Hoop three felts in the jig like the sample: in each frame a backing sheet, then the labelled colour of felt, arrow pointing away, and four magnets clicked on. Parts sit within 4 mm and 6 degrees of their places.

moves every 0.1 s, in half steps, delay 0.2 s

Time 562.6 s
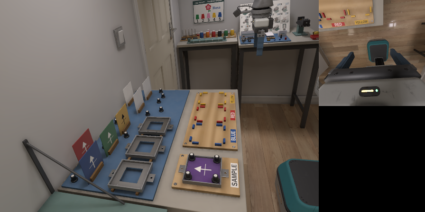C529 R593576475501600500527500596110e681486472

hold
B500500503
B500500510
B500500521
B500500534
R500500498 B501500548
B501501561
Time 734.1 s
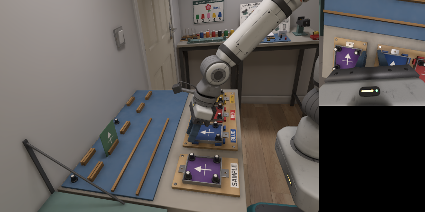C529 R505614391462593496497503600033e600504396

R394494476498474516500
R394496476498478514500
R396498476500482512500
R396500476500486508500
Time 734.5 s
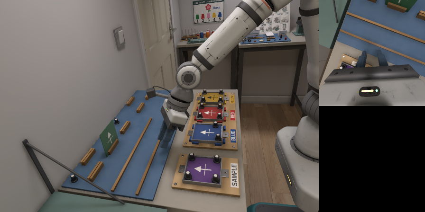C529 R485613386455589488478503598033e588507396

R396500476500490506500
R396500476498492506500
R398502476498492506500
R398502476500492506500
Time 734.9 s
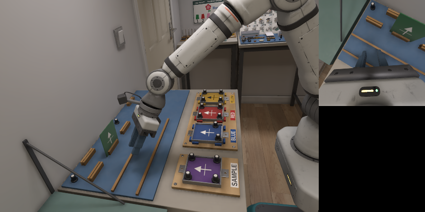C529 R459613381452586482467501594033e567517394

R398502478500492506500
R400502478500494504500
R410506480500494504500
R424510481500496504500
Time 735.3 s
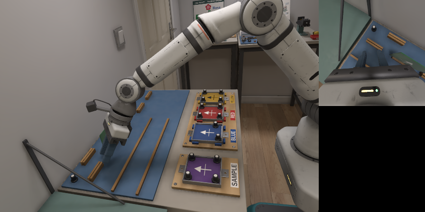C529 R440614376450584479462500592033e554526393

R444516483498498504500
R462522487
R480516494500498502500
hold
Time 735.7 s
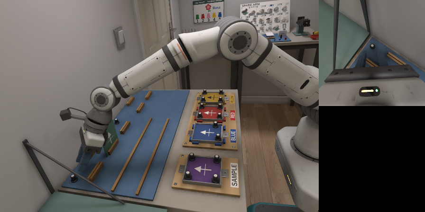C529 R422617372449583477459500591033e540541391

hold
hold
R500500500
hold
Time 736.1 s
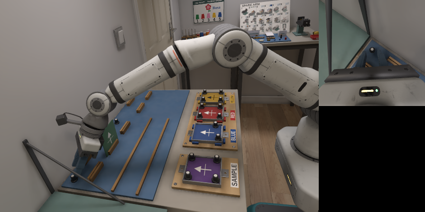C529 R421619371449583476458500591033e540542391

hold
R492512498
R486526494
R484528494
R488522496
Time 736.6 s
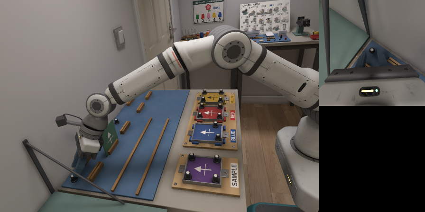C529 R419621371449583476458500591033e538545391

R494510498500502500500
hold
hold
hold
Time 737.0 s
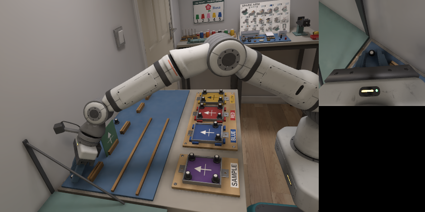C529 R417624370449583477459500591033e536547390

R500500500500500500468
hold
hold
hold
hold
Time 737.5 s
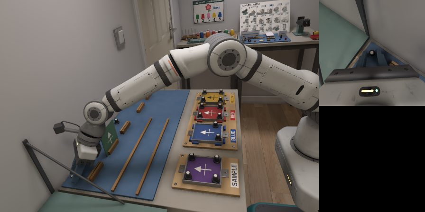C529 R417624370449583477459500591021e536547390

hold
R502496500
R504474502
R512452506
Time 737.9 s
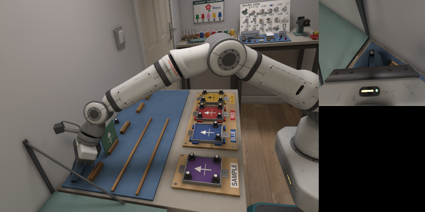C529 R417624370449583477459500591013e536547390

R540452521
R569470533
R587484542
R593496546
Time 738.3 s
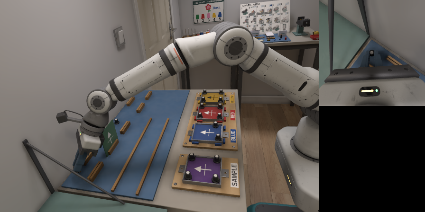C529 R423616373448583477459500591013e541541391

R595500548
R597500548
R597500548
R595502546
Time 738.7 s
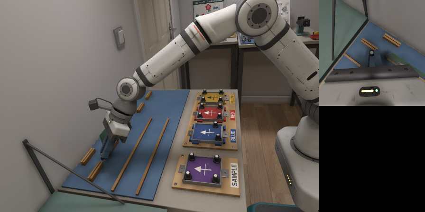C529 R444615383448582477459500591013e555525396

R595502546
R595500548
R595500548
R595500546
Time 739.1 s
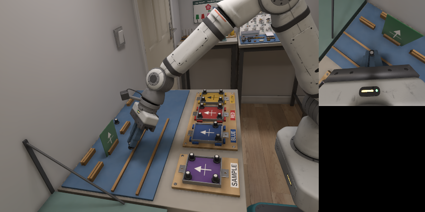C529 R465615393448582477459500591013e570515400

R595500546
R595500548
R595502548
R595502548
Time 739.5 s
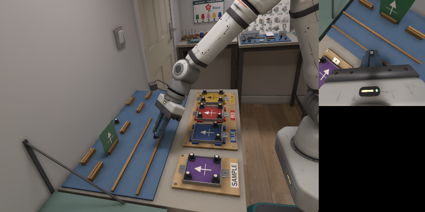C529 R488615404448582477459500591013e589507403

R593500548
R591500546
R583502541
R573502537
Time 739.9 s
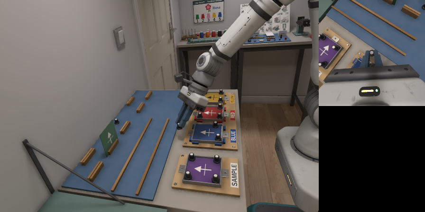C529 R506615413448582477459500591013e600504404

R556508529
R538514519
R516512510
R504506504
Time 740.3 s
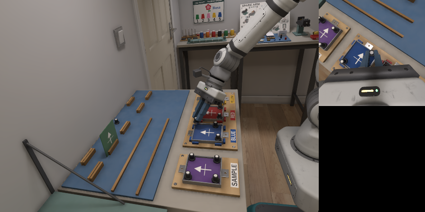C529 R522617421448582477459500591013e610502402

hold
hold
R500498500500498500500
hold
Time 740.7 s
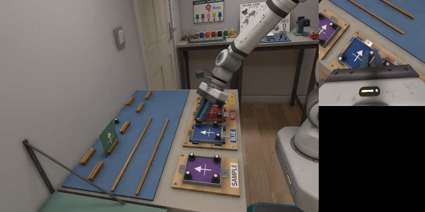C529 R522618421449583477459500591013e610502403

hold
hold
R500508500
R500516500
R498518500
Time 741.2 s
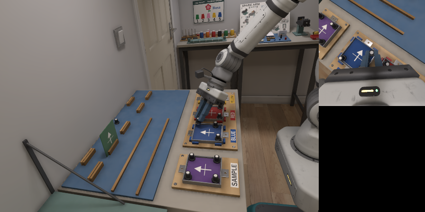C529 R522617421449583476458500591013e610503403

R500516500
R500510500
hold
hold
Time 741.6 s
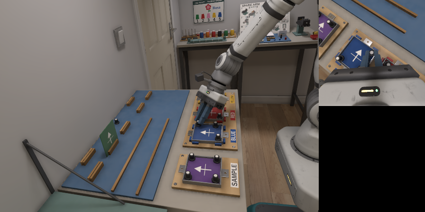C529 R522621421449582476458500591013e606503404

R500504498
R500506498
hold
hold
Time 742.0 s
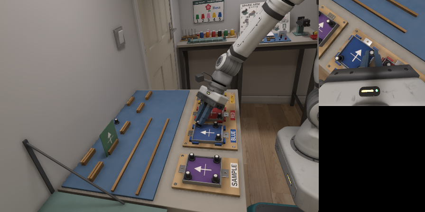C529 R522621421449582476458500591013e606503405

R500506498500500500519
hold
hold
hold
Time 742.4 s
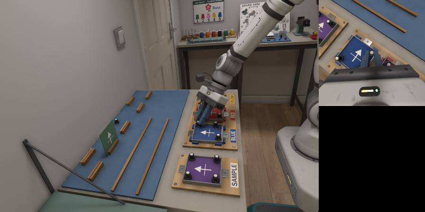C529 R522622421448582476458500591018e606503405

hold
hold
R498490506500502498500
R496470514500504496500
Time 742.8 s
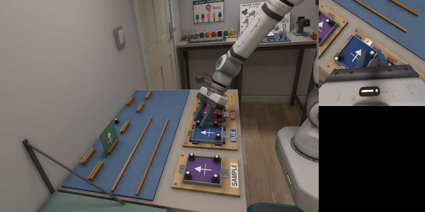C529 R522622421448582476458500591032e606503405

R474466522502510494500
R438482525502518490500
R406498526500524488500
R393500528500526486500
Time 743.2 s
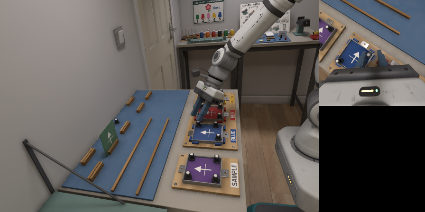C529 R518617424450584480463501593032e608503404

R393496528500526486500
R393496528500526488500
R393498528502528488500
R395498528502528488500
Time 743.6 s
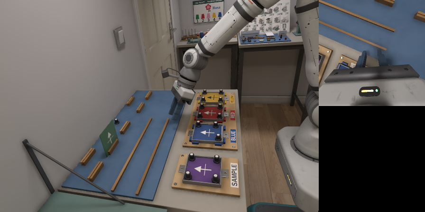C529 R492617431457590490484504599032e587508410

R396498526500526488500
R395500528500526488500
R395500528502528488500
R395500528502526488500
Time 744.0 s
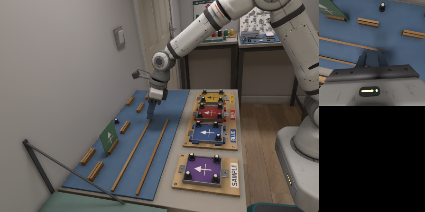C529 R469617437466594498504503600032e568518413

R402502526502522490500
R412504524500520492500
R426504521500516494500
R440504517500510496500
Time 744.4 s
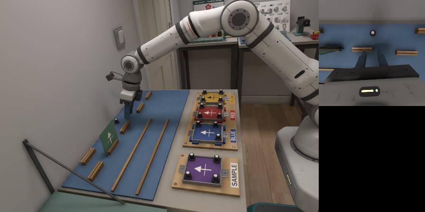C529 R448618443475597505521501598032e549533416

R460504513502506498500
hold
R496498500
hold
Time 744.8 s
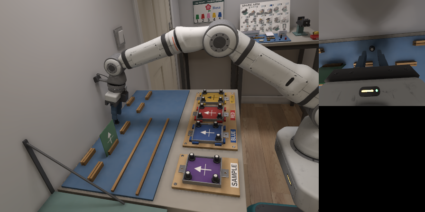C529 R439619446478597507526500596032e541543418

R500500500
hold
hold
hold
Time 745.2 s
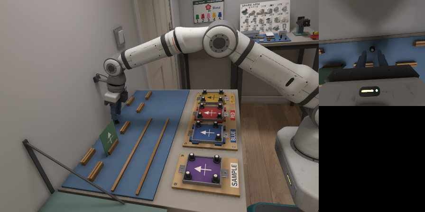C529 R439619445477597507526500596032e541544418

hold
R496512502
R494526504
R494532504498500500500
R496524504
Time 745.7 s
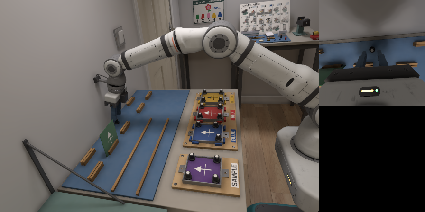C529 R438621446477597507526500596032e540545418

R496512502
R498504500
hold
hold
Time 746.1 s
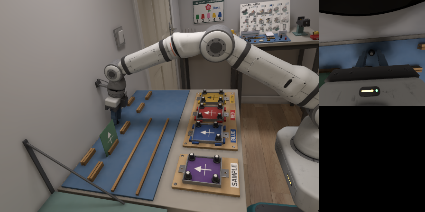C529 R438625446477597506526500596032e539547419

hold
R500500500500500500468
hold
hold
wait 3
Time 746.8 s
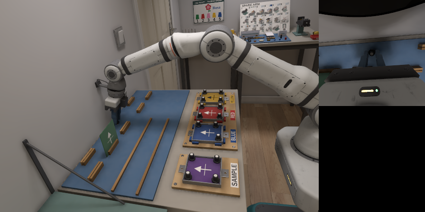C529 R438625446477597506526500596017e539547419

R502494500
R504474498
R512454494
R538454479
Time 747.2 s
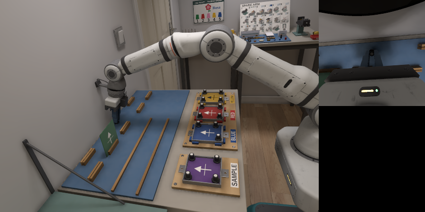C529 R438624446477597506526500596013e539547419

R565470465
R583484455
R589494452
R591500450
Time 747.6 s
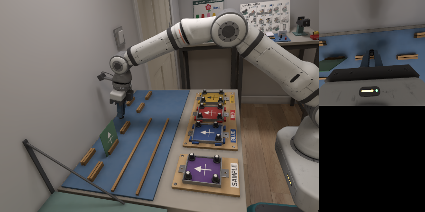C529 R447616441477597506526500596013e547536416

R593500450
R593500452
R591500450
R591500450
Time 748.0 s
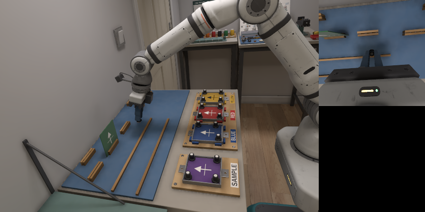C529 R467616430477597506526500596013e562521409

R591500452
R591500452
R591500452
R591500450
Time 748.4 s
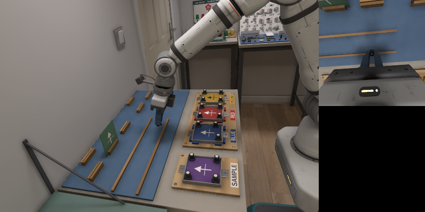C529 R490616418477597506526500596013e582509402

R589500452
R579500457
R569502463
R551508471
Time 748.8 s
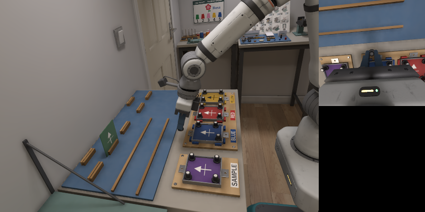C529 R509616408477597506526500596013e598504398

R534514481
R518512490
hold
R500500500
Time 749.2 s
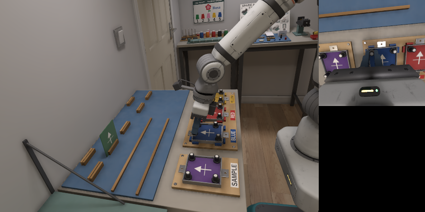C529 R517618403477597506526500596013e604503397

hold
hold
hold
R500508500
R500518500
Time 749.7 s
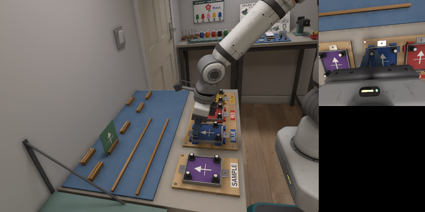C529 R517618403477597506526500596013e604503397

R500520500
R500516500
R500508500
hold
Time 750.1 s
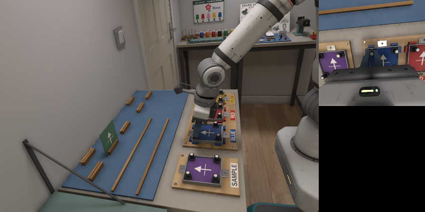C529 R517621403477597506526500596013e601504397

hold
R498502502500500500540
R498502502500500500540
R500502500500500500540
R500502500500500500540
R500500500500500500535
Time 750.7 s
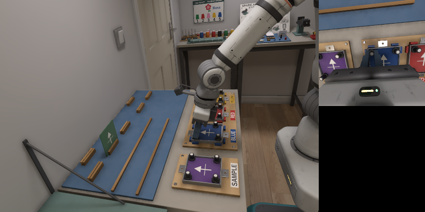C529 R517622403477597506526500596016e601504397

hold
hold
hold
hold
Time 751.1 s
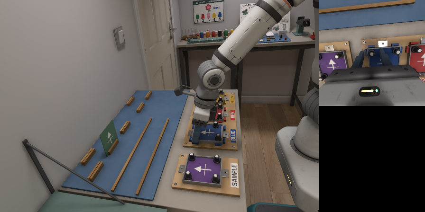C529 R517622403477597506526500596056e601504397

hold
R504486500
R510460498
R516432496
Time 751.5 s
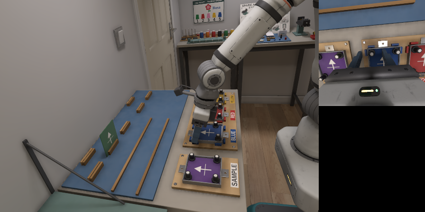C529 R517622403477597506526500596060e601504397

R520416494
R522412494
R520414494
R518426494
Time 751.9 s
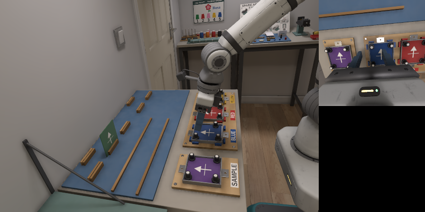C529 R520607402477597506526500596060e612502397

R514442496
R508462498
hold
R500498500
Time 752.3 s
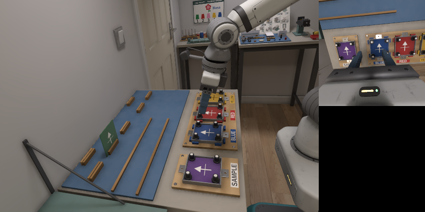C529 R524592401477597506526500596060e624502397

R500500500
hold
hold
hold
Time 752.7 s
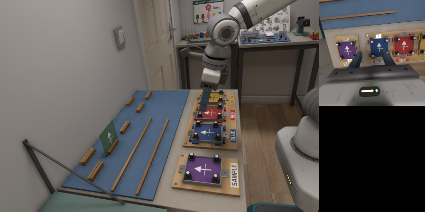C529 R524591401477597506526500596060e625502397

R516500518498500492472
R531502537496500484500
R541510551494500478500
R545524555494500476500
R539552547494500478500
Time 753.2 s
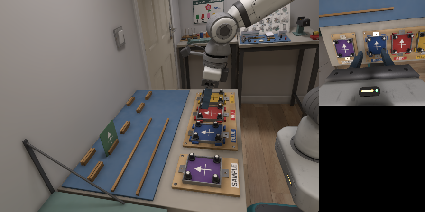C529 R527591405483598505526500596050e625502397

R529574535496500484500
R516580520
R508572510500500496500
R506558506
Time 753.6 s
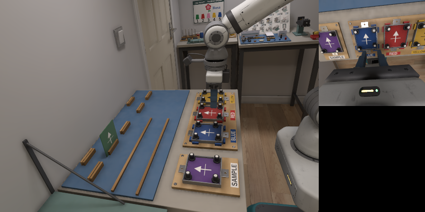C529 R536604416499600500526500596032e617502398

R504544504
R502524502
hold
hold
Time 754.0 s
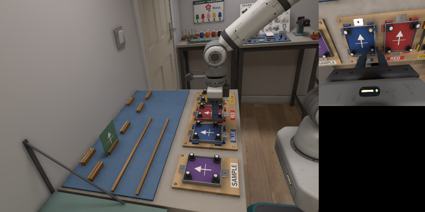C529 R537615417500600500526500597032e612502399

hold
hold
R500514500
R502530500
R500532502
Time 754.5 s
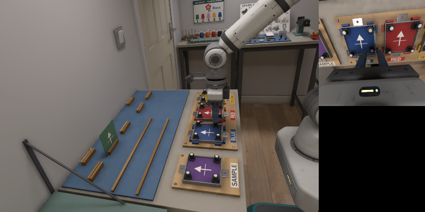C529 R537617417500600500526500597032e610502399

R500524502
R500514500
hold
hold
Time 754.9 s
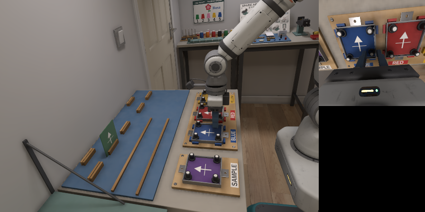C529 R537622417500600500526500596032e607503400

hold
R500500500500502498468
hold
R500500500500500500500
hold
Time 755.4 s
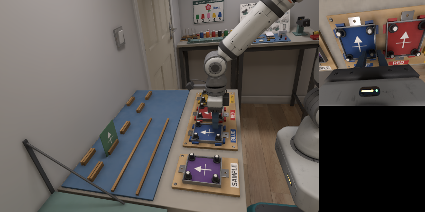C529 R537622417501600500527500596028e606503400

hold
hold
R502494500
R504482500
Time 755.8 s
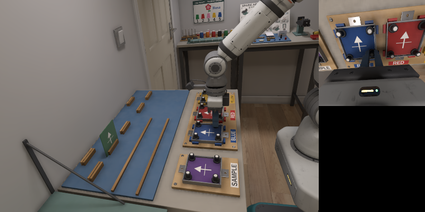C529 R537622417500600500527500596014e606503400

R508478498
R514484494
R514492494
hold
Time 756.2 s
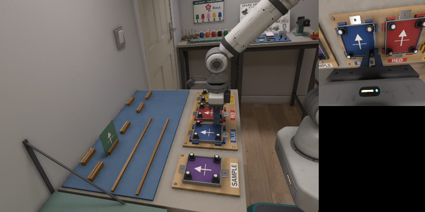C529 R539619417500600500527500596014e609502399

hold
hold
hold
hold
